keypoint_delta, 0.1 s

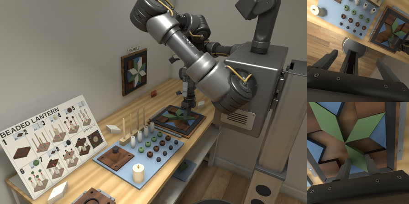R 232 736 1202, 0 100 0, 54 0 84, 41. L 172 427 935, 0 100 0, 38 0 92, 110. Base. Camera 779, 1 47 88, 100 -3 0

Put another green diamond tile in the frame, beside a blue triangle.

R500505500505500508495500492 L500500500 B500500500
